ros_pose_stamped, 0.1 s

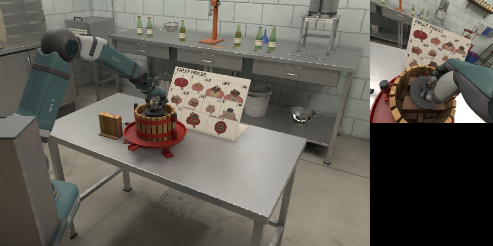R 619 -294 181, 29 19 -94, 57 -82 1, 32, tips 15 23 124, 21 70 125, 4 71 125. Base. Camera -631 -428 716, 90 0 -44, 0 -100 1
pose: {position: {x: 0.6188, y: -0.2940, z: 0.1805}, orientation: {x: -0.939, y: -0.297, z: -0.168, w: 0.050}}
gripper: {position: 0.0324}
thumb: {thumb_x: 0.0153, thumb_y: 0.0229, thumb_z: 0.1240}
index: {index_x: 0.0210, index_y: 0.0700, index_z: 0.1253}
middle: {middle_x: 0.0040, middle_y: 0.0707, middle_z: 0.1252}
base: {forward: 0.0000, left: 0.0000, turn_left: 0.000}

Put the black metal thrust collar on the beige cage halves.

pose: {position: {x: 0.6178, y: -0.2940, z: 0.1755}, orientation: {x: -0.939, y: -0.296, z: -0.168, w: 0.048}}
gripper: {position: 0.0179}
thumb: {thumb_x: 0.0169, thumb_y: 0.0407, thumb_z: 0.1192}
index: {index_x: 0.0204, index_y: 0.0597, index_z: 0.1229}
middle: {middle_x: 0.0048, middle_y: 0.0640, middle_z: 0.1230}
